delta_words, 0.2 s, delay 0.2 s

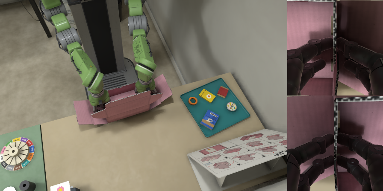R -197 1014 483, 2 100 -5, 94 0 33, 0, tips 18 -7 146, 18 8 146, -18 7 145, -18 -7 145. L 14 1014 557, 0 100 0, 94 0 33, 0, tips 19 7 146, 18 -9 146, -18 -22 147, -18 22 146. Base. Camera 1826, 1 88 48, 100 -1 0

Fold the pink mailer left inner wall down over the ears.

R down 1 tipaway 0t500504498i500493497m500492496r500508496 L right 2 up 24 tipaway 0 open 5t500503500i500497500m500496500r500504500 B500500500
